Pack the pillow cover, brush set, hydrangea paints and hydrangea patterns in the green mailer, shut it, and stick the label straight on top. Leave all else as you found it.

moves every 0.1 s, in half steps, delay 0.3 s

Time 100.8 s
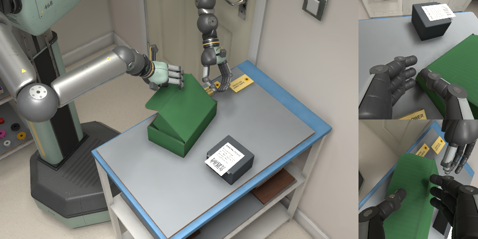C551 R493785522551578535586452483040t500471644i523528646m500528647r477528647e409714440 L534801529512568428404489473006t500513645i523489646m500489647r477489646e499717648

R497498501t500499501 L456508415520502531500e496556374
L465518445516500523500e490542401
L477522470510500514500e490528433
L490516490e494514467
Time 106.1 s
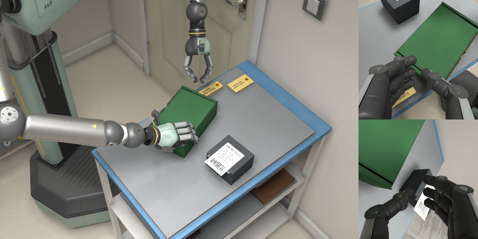C551 R507802471576555535557418508015t500484643i523518645m500516646r477517646e388724433 L515797540503579439400500496008t500514645i523488646m500488647r477488647e491729655

R541538433488494468500i500500501
R534530453491496477500
R525520471494498484500
R512508486
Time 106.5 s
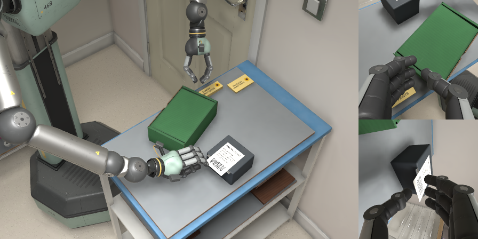C551 R515810453585539536534408520020t500480644i523519646m500518646r477519646e391734438 L515797540503579439400500496008t500514645i523488646m500488647r477488647e491728655

hold
hold
hold
hold
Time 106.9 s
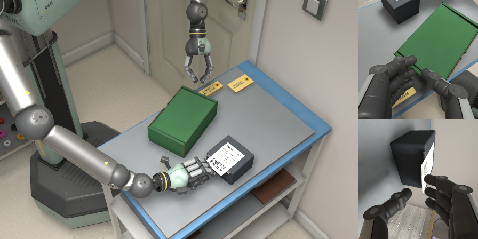C551 R520814448587532536525406524021t500480645i523519647m500519646r477519646e398743448 L516797540503579439400500496008t500514645i523488646m500488647r477488647e491728655

hold
R499496502
L497500501
R497496501
hold
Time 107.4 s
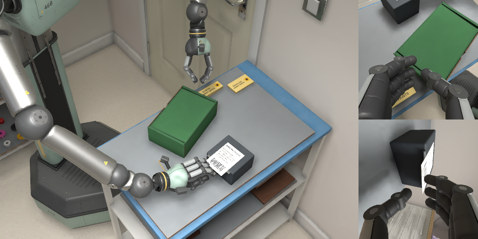C551 R520814448588532536525406524021t500480645i523519647m500519646r477519646e398743447 L515797540503579439400500496008t500514645i523488646m500488647r477488647e491729655

hold
R504498508
R513498516
R518498520
R520496521t500501500i500498499m500499500r500499500
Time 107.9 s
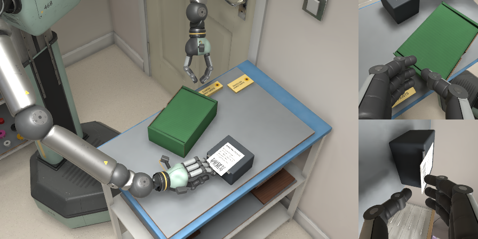C551 R520814448588532536525406524021t500480645i523519647m500519646r477519646e398742447 L515797540503579439400500496008t500514645i523488646m500488647r477488647e491729655

R518496520t500501500i500499500m500501500r500501500
R514496519t500504499i500497499m500499500r500499500
R506496509t500501500i500499500
R501492503t500503500i500496500m500496500r500496500
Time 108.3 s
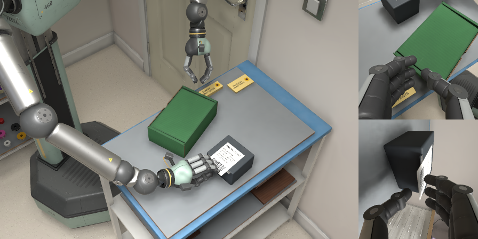C551 R524814451588532536525406524021t500480645i523519647m500518646r477519646e401743450 L515797540503579439400500496008t500514645i523488646m500488647r477488647e491729655

Rt500503500i500496500m500496500
Ri500496500m500496500r500496500
Rt500504500i500497500m500496500r500496500
Ri500496500m500496500r500496500
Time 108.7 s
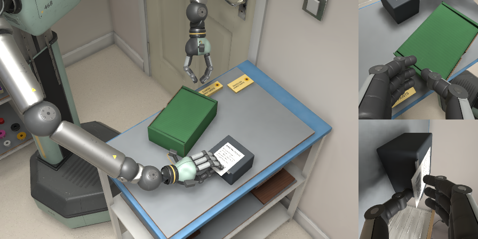C551 R526813454588532536525406524018t500482644i523517646m500517646r477518646e403743451 L515797540503579439400500496008t500514645i523488646m500488647r477488647e491729655

Rt500503500i500496500m500496500r500496500
Rt500504500i500496500m500496500r500496500
Ri500495500m500496500r500496500
Rt500504500m500496500r500496500
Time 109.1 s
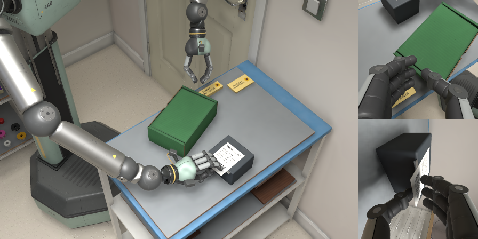C551 R526813454588532536525406524010t500485644i523512646m500513646r477513646e403743451 L515797540503579439400500496008t500514645i523488646m500488647r477488647e491729655

Ri500495500m500495500r500496500
Rt500504500i500500499r500496500
Rt500504500i500500499r500496500 L498498499
Rt500505500m500501500
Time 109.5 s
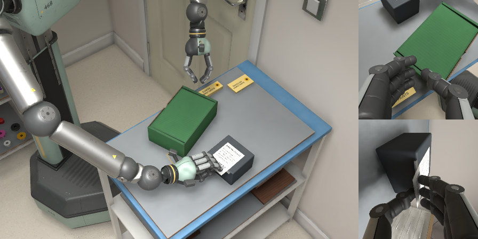C551 R526813454588532536525406524002t500489644i523508647m500508646r477509646e403743451 L515797540503579439400500496008t500514645i523488646m500488647r477488647e491729655

Rt500503498i500495498m500497498r500499499
Rt500507496i500492498m500493497r500497498
Rt500511494i500490497m500491496r500494497
hold
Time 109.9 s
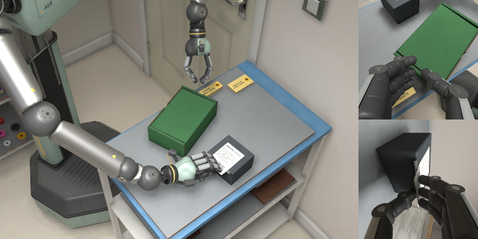C551 R526813453588532536525406523000t500490645i523509647m500507647r477506647e403743451 L515797540503579439400500496008t500514645i523488646m500488647r477488647e491729655

Rr500495498
Rm500493497
hold
hold
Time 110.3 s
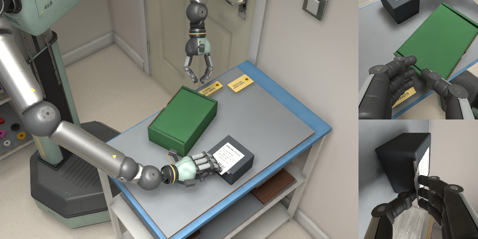C551 R526813454588532536525406523000t500491644i523507647m500506646r477505646e403743451 L515797540503579439400500496008t500514645i523488646m500488647r477488647e491729655

R496492499
R494484498
R491476496e494480481
R488466492e491474474
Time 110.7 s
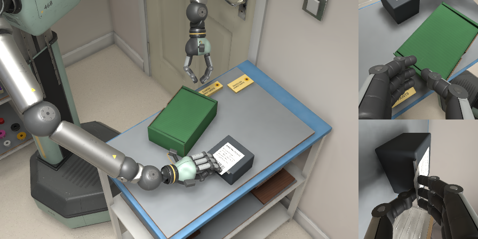C551 R526813454588532536525406523000t500491644i523507647m500506646r477504646e403743451 L515797540503579439400500496008t500514645i523488646m500488647r477488647e491729655

R485448487i500495498m500492497e480466465
R481436485i500497499m500490496e472458459
R478430483i500500501e468454459
R477428491e468456461
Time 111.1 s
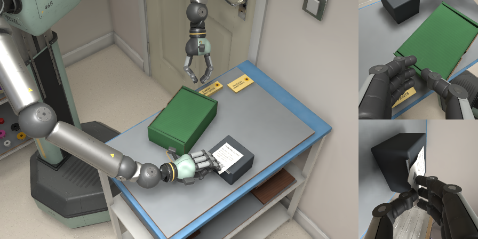C551 R525809453588532536525406524000t500493643i523504646m500506646r477502645e401739446 L516797540503579439400500496008t500514645i523488646m500488647r477488647e491729655

R472444527501494498500e469466471
R465462566502490497500i500499499m500488495e472482481
R464480589504488498500e481494489
R462490598504488498500e485500494
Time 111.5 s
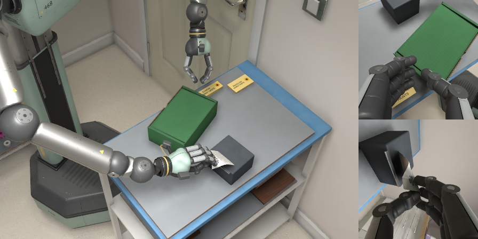C551 R521794450588532536525406524000t500494643i523503646m500507647r477501644e393729437 L515797539503579439400500496008t500514645i523488646m500488647r477488647e491729655

R461496599502488497500e489506498
R461498599502488497500e494508501
R461498599502486497500
R461498599504486498500
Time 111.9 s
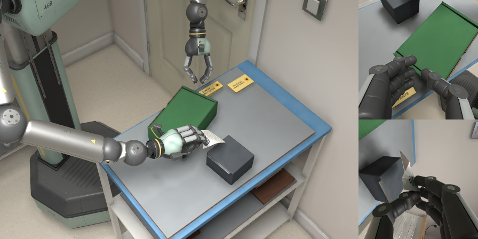C551 R514789467585530543522405523000t500494643i523502645m500507647r477500644e387727433 L515797540503579439400500496008t500514645i523488646m500488647r477488647e491729655

R462500598504488498500
R465500594501488498500
R468506575500490500500e512508508
R474512555496492502500
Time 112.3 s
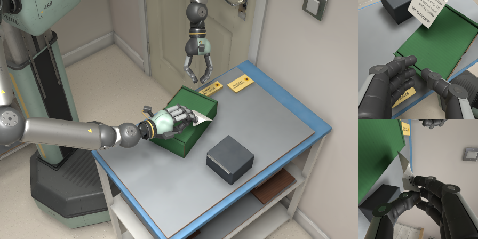C551 R506790489581528551518404524000t500494643i523502645m500507647r477500644e385728433 L515797540503579439400500496008t500514645i523488646m500488647r477488647e491729655

R483520525492496504500i500500501m500487495r500499500
R491528503487498508500
R491532489484500509500
R490530486483500510500
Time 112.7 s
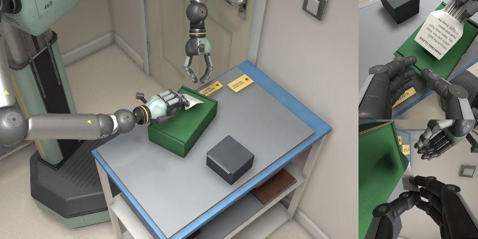C551 R500791506577528557516405525000t500494643i523502645m500507647r477500644e387730435 L515797540503579439400500496008t500514645i523488646m500488647r477488647e491729655

R489530485483500510500
R490528486483500510500
R491528489486500510500m500487493
R492522490487500508500
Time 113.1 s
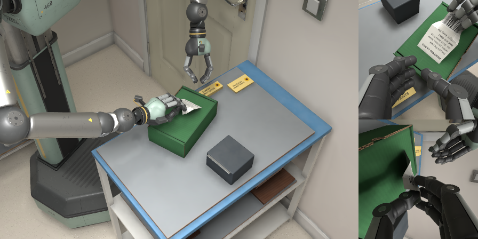C551 R498798505575539554522409535000t500494643i523503646m500506647r477500644e388729435 L515797540503579439400500496008t500514645i523488646m500488647r477488647e491729655

R495512494491500506500
hold
hold
hold
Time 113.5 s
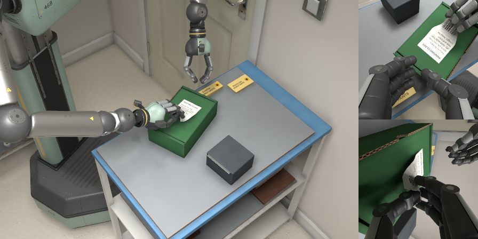C551 R497804502572550549528415545000t500494643i523503646m500506647r477500644e389727434 L515797540503579439400500496008t500514645i523488646m500488647r477488647e491729655

hold
R496500499
hold
hold
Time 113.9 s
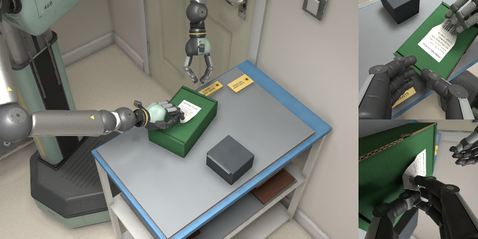C551 R496805502571551548529416546000t500494643i523503646m500506647r477500644e390727434 L515797540503579439400500496008t500514645i523488646m500488647r477488647e491729655

R498500499500496500500
R499500497500494500500
R502500497500494500500t500508497m500485494r500499500
R503500495500496500500
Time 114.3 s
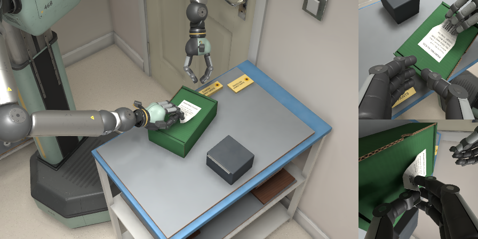C551 R496805502571551548529416546000t500494643i523503646m500507647r477500644e390727434 L515797540503579439400500496008t500514645i523488646m500488647r477488647e491729655

hold
hold
Rt500506497i500496497
hold
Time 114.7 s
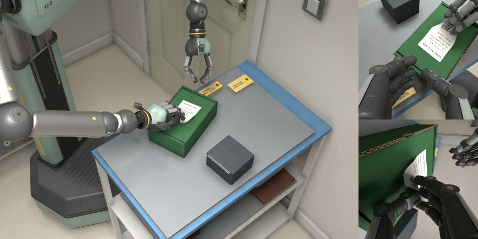C551 R497805501569551551528416547000t500494643i523503646m500507647r477499644e391726435 L515797540503579439400500496008t500514645i523488646m500488647r477488647e491729655

L497498498
R497500501 L492500487
R496500502500504500500t500507497i500499500m500485492e504498501 L486504471
R496500502 L476508450
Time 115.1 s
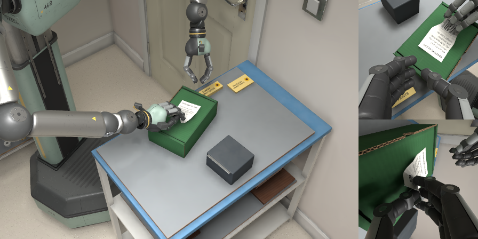C551 R497805501569551551528416547000t500494644i523501645m500507647r477499644e391726435 L515797540503579439400500496008t500514645i523488646m500488647r477488647e491729654

L469512433
L466512429
L469514435500498500500
L477518455e507520458
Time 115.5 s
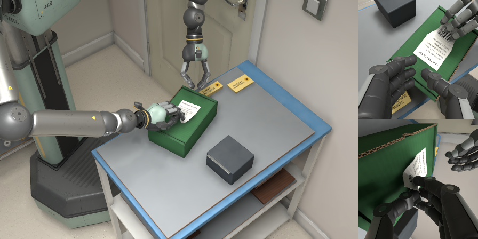C551 R497805501570551550528416547000t500494644i523501645m500507647r477499644e391726434 L512798532503579439400500496008t500514645i523488646m500488647r477488647e492732650

L485522475
L496522492
L497522498
L497518501
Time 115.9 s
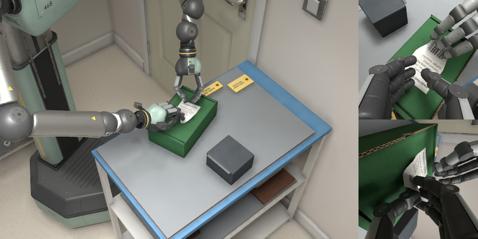C551 R497805501570551550528416547000t500494644i523501645m500507647r477499644e391726434 L506802520503579439400500495008t500514645i523488646m500488647r477488647e493739639

Rt500505498i500499500m500488495 L497512501
Rt500502499i500499500m500496498
Rt500499500i500501500m500501500r500501500
Lr500498502
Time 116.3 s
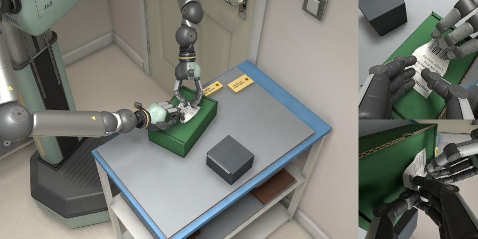C551 R497805501570551550528416547000t500494644i523501645m500507647r477499644e391726434 L506806519503579438400500495008t500514645i523488646m500488647r477489646e493741637

Rt500498500i500501500m500501500r500501500
Ri500502500r500502500 Lr500497502
Rt500495500i500504500m500502499r500504500
Rt500490501i500511500m500506499r500512501 Lr500496503
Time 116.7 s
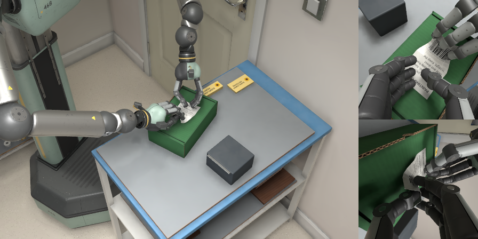C551 R497805501570551550528416547000t500494643i523502645m500509647r477500645e391726434 L506806519504579438400501495008t500514645i523488646m500488647r477490645e493741637

Rt500484501i500516500m500510499r500516501
Rt500481502i500513501m500508500r500514502
Rt500480502 Lr500495503
Rt500489502i500503501 L496510502
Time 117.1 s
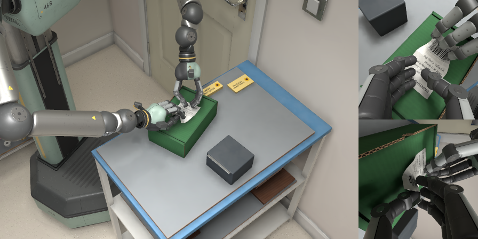C551 R497805502570551550528416547003t500491643i523508645m500512646r477506645e391726435 L506806519504579438400501495008t500514645i523488646m500488647r477490646e493741637

Rt500500501 Lr500494503
R497498498t500505500
R496500495t500506500
R495500494 Lr500493503
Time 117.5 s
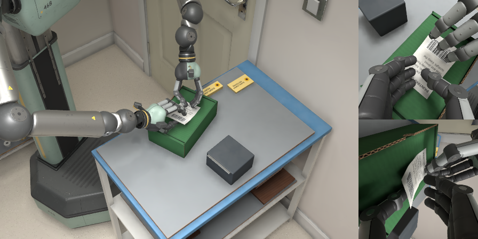C551 R497805501570551550528416547026t500474645i523518646m500518646r477517646e391726434 L506806519504579438400501495008t500514645i523488646m500488647r477490646e493741637

R494500491
R492498490 Lr500492503
R492498490
hold
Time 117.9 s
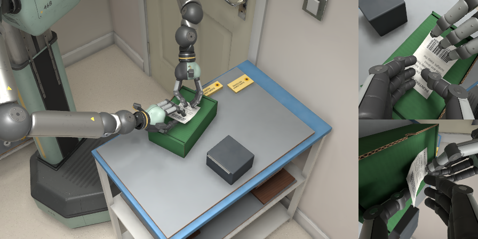C551 R496805501570551550528416547021t500479645i523518646m500518646r477517646e390726434 L506806519504579438400501495008t500514645i523488646m500488647r477490646e493741637

Lr500492503
hold
Lr500492504
Lr500491504
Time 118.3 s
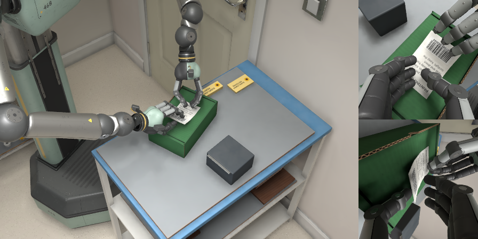C551 R495805499570551550528416547020t500480645i523518646m500518646r477518646e389725433 L506806519504579438400501495008t500514645i523488646m500488647r477489646e493741637

hold
hold
R500500500
Lr500491504
R500498500
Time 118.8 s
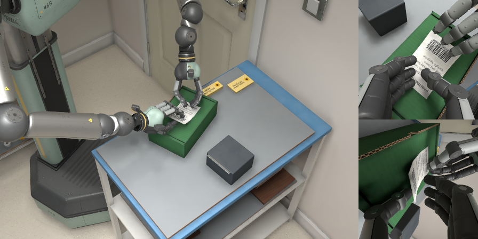C551 R495805499570551550528416547020t500480645i523518646m500518646r477518646e389725433 L506806519503579438400501495008t500514645i523488646m500488647r477489646e493741637

R500498500 Lr500490504
hold
hold
R494496491t500498500i500502500m500502500r500503500
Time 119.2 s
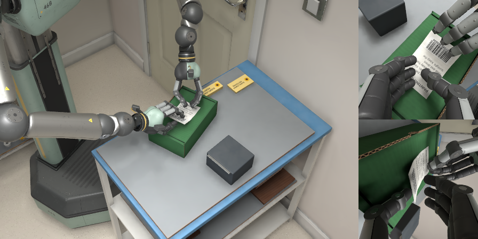C551 R495805499570551550528416547020t500480645i523518646m500518646r477518646e389726434 L506806519503579439400500495008t500514645i523488646m500488647r477489646e493741637

R488494482500498500500
R480492469501496503500r500502500 Lr500489504
R473494458500492507500
R471496451500486510500
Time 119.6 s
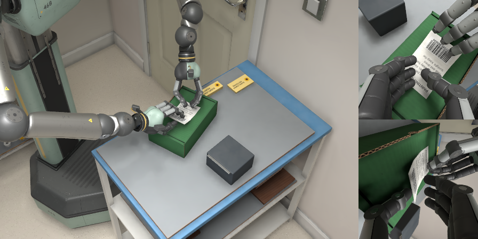C551 R495805498570551550528416547020t500480645i523518646m500518646r477518647e388725433 L506806519503579438400500495008t500514645i523488646m500488647r477489646e493741637

R471500451501484513500e493466488
R479514464499488512500
R489524478500492507500 L497510501
R495530494 L493506493
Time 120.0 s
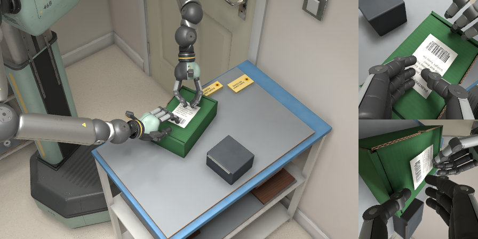C551 R489804490564554554529417548023t500479645i523520646m500520646r477520647e384721430 L506806519503579439400500495008t500514645i523488646m500488647r477488646e493741637

R500526500 L487502484
R501516503 L482502473r500490504
L478504468r500493503
L475506466r500496502
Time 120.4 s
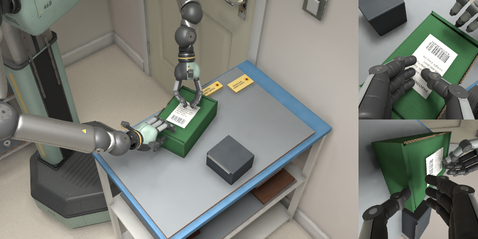C551 R486808484557558558531419550024t500479645i523520646m500520646r477520647e385719430 L506806518504579439400500495008t500514645i523488646m500488647r477487647e493741637

L472506466r500498501
L473506465r500501501
L473506465r500503500
L473508462r500505499
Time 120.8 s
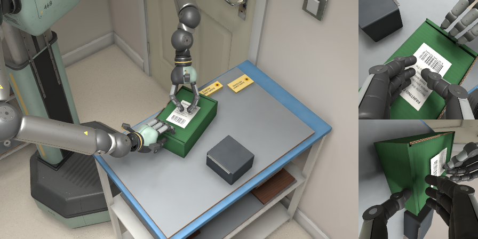C551 R486811485558558558531419550024t500479645i523520646m500520646r477520647e385721431 L503805513504579439400501495008t500514645i523488646m500488647r477481649e493743631

L473510462r500507499
L472508464r500508498
L474502468t500502500i500498500m500498500
L480486476t500506500i500494500m500495500r500502498e507498476
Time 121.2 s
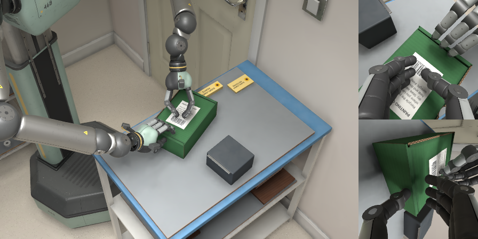C551 R486810485558558558531419550024t500478645i523520646m500520646r477520647e385721431 L498805505504579439400501494008t500514645i523488646m500488647r477480649e493746625

L492466494t500509500i500491500m500491500r500495499
L508450527t500511500i500489500m500489500r500489499
R499496502t500500501 L521444558t500512500i500488500m500488500r500487500
R497488501 L531452582t500513500i500488500m500488500r500486500
